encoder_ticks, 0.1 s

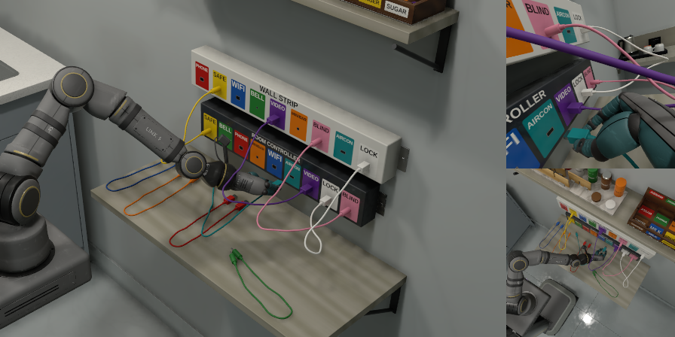R joints -24 50 -53 106 10 -19 106, 607 -239 139, 87 0 -50, 0 -100 0, 5, tips 13 27 105, 13 51 106, 6 38 53. Torso joints 574. Base. Camera -462 -1205 1139, 60 58 -55, 71 -70 3
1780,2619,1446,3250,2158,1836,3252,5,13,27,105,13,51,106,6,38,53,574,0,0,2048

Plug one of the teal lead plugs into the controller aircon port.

1793,2638,1449,3180,2163,1919,3244,0,14,36,103,14,42,104,6,38,53,574,0,0,2048
